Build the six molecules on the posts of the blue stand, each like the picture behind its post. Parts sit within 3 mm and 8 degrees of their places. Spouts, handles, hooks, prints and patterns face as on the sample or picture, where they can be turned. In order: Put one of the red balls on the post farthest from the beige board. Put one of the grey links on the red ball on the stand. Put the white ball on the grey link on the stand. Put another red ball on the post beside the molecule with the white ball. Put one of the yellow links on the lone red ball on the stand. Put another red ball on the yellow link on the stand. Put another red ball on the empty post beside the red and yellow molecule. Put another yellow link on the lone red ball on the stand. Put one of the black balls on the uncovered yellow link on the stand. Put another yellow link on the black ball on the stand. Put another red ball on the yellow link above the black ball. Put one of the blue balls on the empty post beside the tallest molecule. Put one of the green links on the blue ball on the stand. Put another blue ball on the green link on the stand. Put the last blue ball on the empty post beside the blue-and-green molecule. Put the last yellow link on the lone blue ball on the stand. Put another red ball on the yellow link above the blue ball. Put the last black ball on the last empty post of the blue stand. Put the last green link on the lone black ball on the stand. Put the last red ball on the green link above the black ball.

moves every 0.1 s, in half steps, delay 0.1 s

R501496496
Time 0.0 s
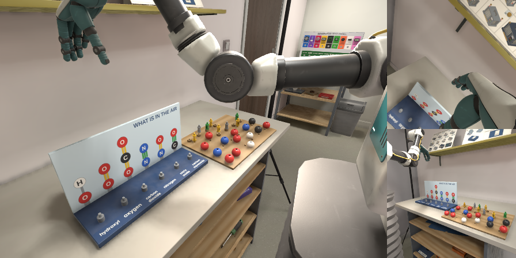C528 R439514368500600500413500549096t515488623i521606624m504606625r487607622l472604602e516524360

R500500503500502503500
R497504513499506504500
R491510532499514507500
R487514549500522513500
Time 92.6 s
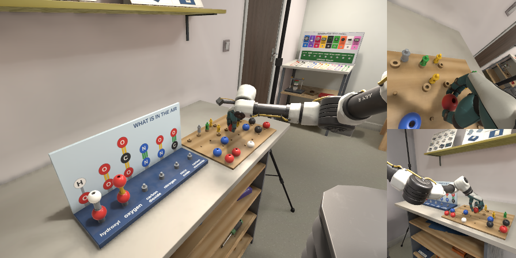C528 R541613474500600500491500600029t515525624i524569625m506569625r491540559l479539554e606563396

R413470416500470500500r500501498l500501499
R410474413500466500500
R413480413500462500500
R416484414500460500500t502529489m500486494r500502499l500501499
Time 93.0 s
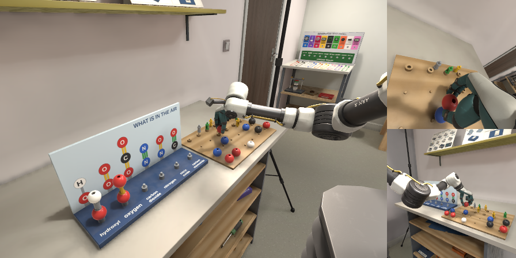C528 R525607459500600500473500596029t515525624i524569625m506569625r490541557l479540552e600569392

R421486417500458500500
R425490419500458500500
R427492420500458500500
R428494419498460501500
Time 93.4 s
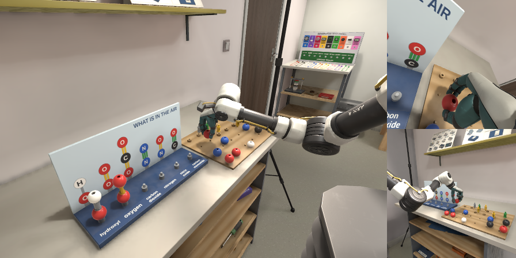C528 R509605443500600501448500585029t515525624i524569625m506569625r490542556l478541551e591577385

R430494421498460501500
R430496421500460500500
R428498419500460500500
R427498415500458500500
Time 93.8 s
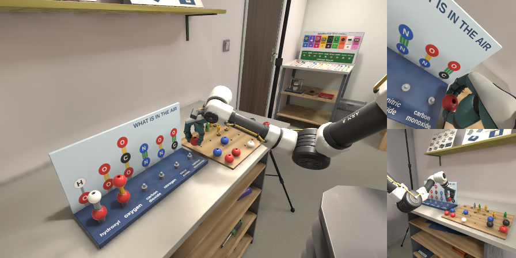C528 R495604428500600500427500568029t515526624i524569625m506569625r490542556l478541551e581582376

R426498413500458500500
R423498410500460500500
R421500407500462500500
R420500406498464501500
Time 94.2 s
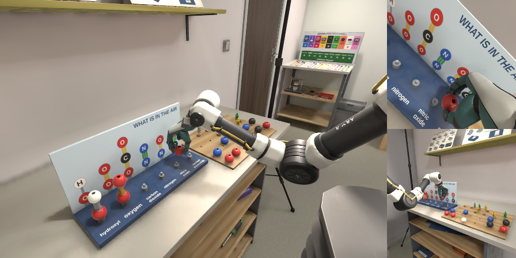C528 R481605412500600500411500545029t515525624i524569625m506569625r490542556l478541551e567585365

R421498407498468501500
R422498411500474500500
R430498421501482502500
R441500432501488502500
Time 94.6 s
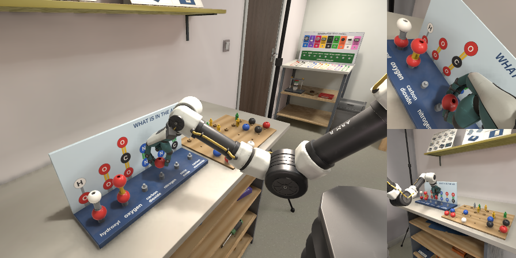C528 R465605394500600500403500525029t515525624i524569625m506569625r490542556l478541551e553584353

R457500447
R471500464
R482500478
R494498489
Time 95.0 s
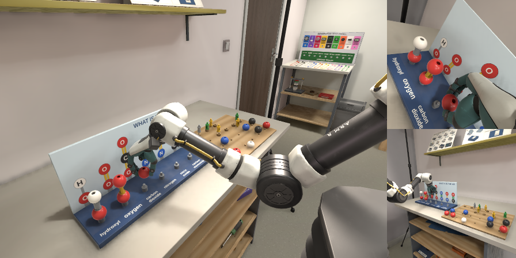C528 R455606384500600500402500519029t514525624i524569625m506569625r490542556l478541551e545581344

hold
hold
hold
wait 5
R505506496
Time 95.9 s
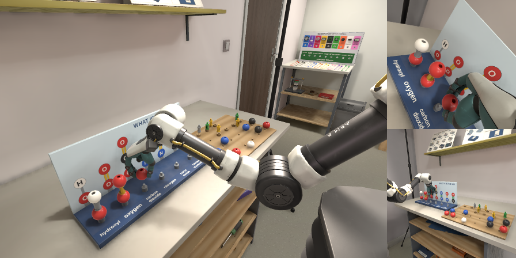C528 R454606383500600500402500520029t514525624i524569625m506569625r490542556l478541551e545581343

R506514495
R505524493
R503526495
R502522496
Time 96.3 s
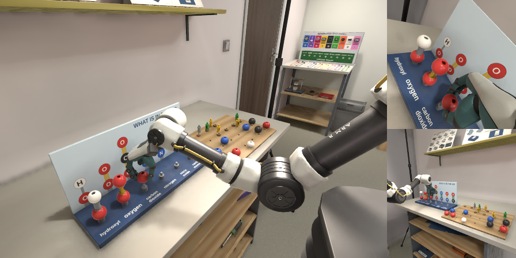C528 R455610382500600500402500520029t514525624i524569625m506569625r490542556l478541551e546582343

R500514497500500500500
R500510497
R502510499
R502510499
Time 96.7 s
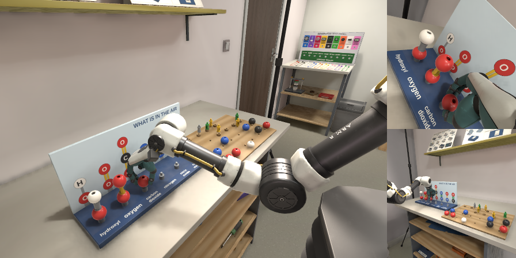C528 R455613382500600500402500520029t514525624i524569625m506569625r490542556l478541551e547583342

R502508499
R502504499
hold
hold
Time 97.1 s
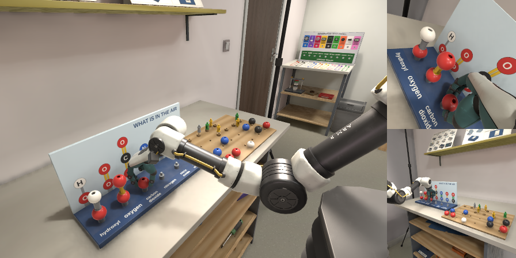C528 R455615382500600500402500520029t515525624i524569625m507569625r490542556l478541551e547583342

Rt501515496i499492498m500493498
R503498497t499500500i500499500m500499500
Rt500498500i500502500m500502500
R503494497t500496500i500504500m500504500
R502484499t500496500i500504500m500504500
R502470499m500503500
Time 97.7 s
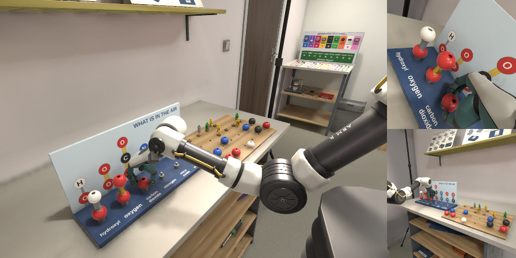C528 R455615382500600500402500520036t514522624i524572625m507573625r490542556l478541551e547583342

R507460505m500501500
R514456514r500498503l501498502
R529462536500502500500t501499500r500498506l501498505
R543468555500506500500r500500505l501498505
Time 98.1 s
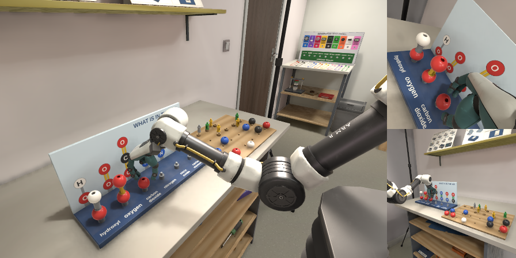C528 R456608384500600500402500520040t514519624i524574625m507575625r490541558l479540552e547582344

R559478575500512500500r500500503l500499503
R571482586500516500500r500500502l500500502
R579488593500520500500r500500502l500500502
R579490593500522500500r500500502
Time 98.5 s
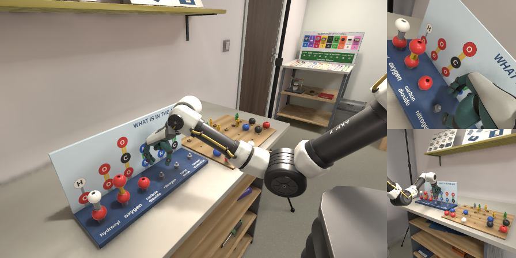C528 R468605399500600500404500528041t515519624i524574625m507574625r490541562l479539557e554584355

R576492593500524500500r500500502l500500502
R576496593500526500500r500500502
R576498593500530500500
R578500594500530500500r500499502
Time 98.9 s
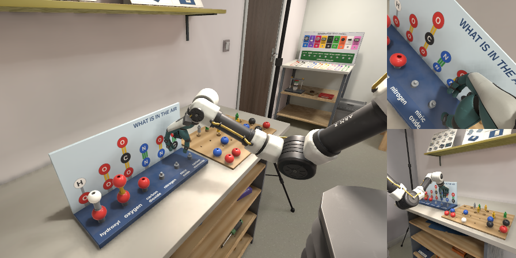C528 R483604418500600500410500543041t515519624i524574625m507574625r490541565l478539559e569583369

R576500595502532499500
R576502595502532499500
R573502595500532500500
R574502597500532500500
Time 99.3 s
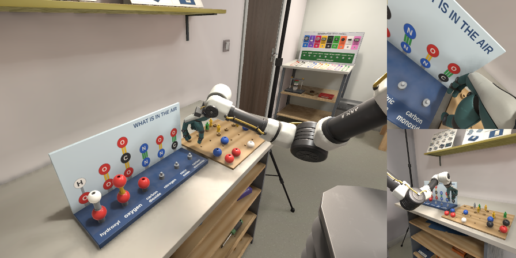C528 R498605437500600500421500561041t515519624i524574625m507574625r491540566l478539559e582578382

R572502596500532500500l500500501
R571502599502532499500
R567502600502528499500
R564502600502524499500
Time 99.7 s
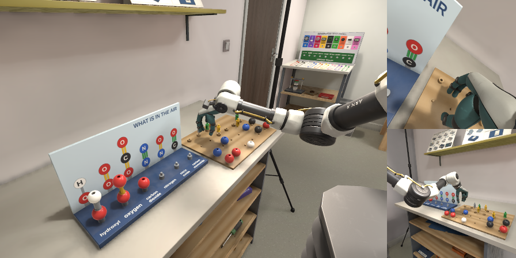C528 R511606456500600500436500577041t515519624i524574625m507574625r490540566l478539560e592571391

R563500598501520502500
R556500594501518502500
R548498580
R536500563502506499500
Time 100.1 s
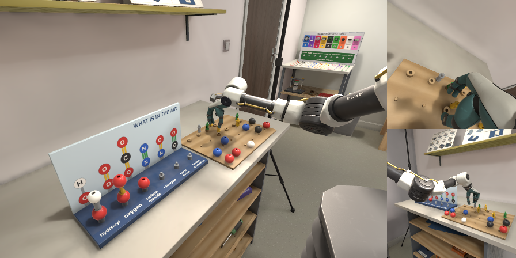C528 R523607476499600499447500585041t515519624i524574625m507574625r490540566l478539560e593564396

R527500545
R516500529
R509498514
hold
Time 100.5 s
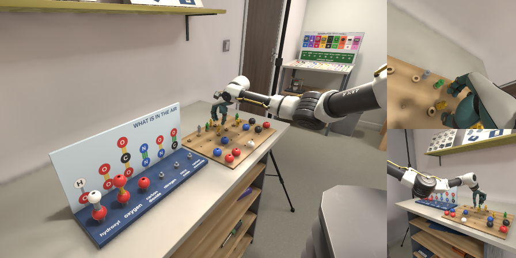C528 R527608485500600500448500585041t515519624i524574625m507574625r490540567l478539560e588561398

hold
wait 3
R501496494
hold
R501496494
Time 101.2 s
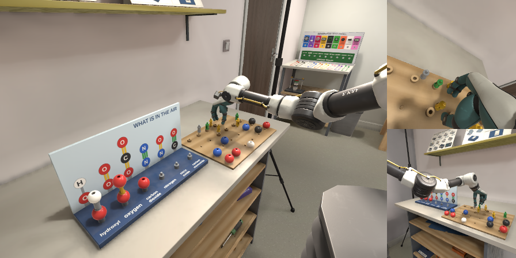C528 R528608485500600500448500585041t515519624i524574625m507574625r490540566l478539560e588561398

hold
hold
R500508497
R499520498
R499532498
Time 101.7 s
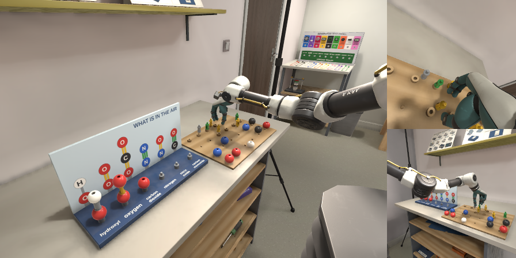C528 R528608485500600500448500585041t515519624i524574625m507574625r490540566l478539560e588561398

R500534497
R502532496
R501526494
R502518496
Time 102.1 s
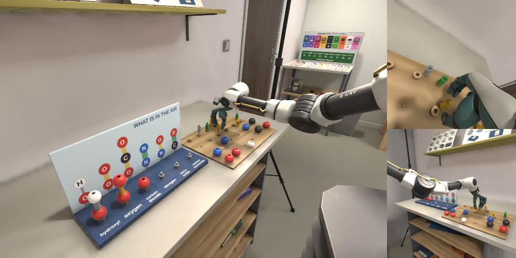C528 R527615485500600500448500585041t515519624i524574625m507574625r490540566l478539560e584563396

R502510496
hold
hold
hold
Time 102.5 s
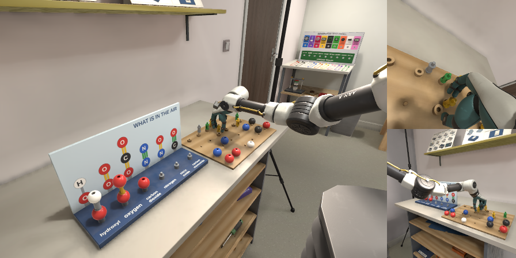C528 R527619485500600500448500585041t515519624i524574625m507574625r490540566l478539560e583563396

Rt500511500i500488500m500489500
Rm500488500
Rt500511500i499487500m500488500
Rt500509500m500495500
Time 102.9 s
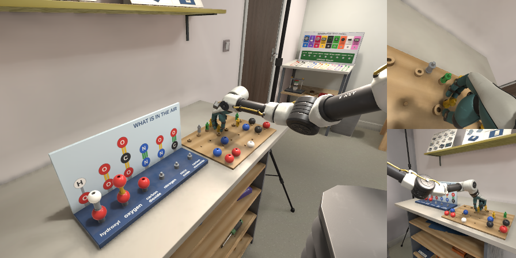C528 R527619485500600500448500585025t515526624i524566626m507566625r490540566l478539560e583563396

Rt500502500i500495500m500495500
Rt500498500i500499500m500499500
Rt501505498i499495498m499496498r500501498l501500499
R500496497t502515495i498493497m499494497r500500497l501500497
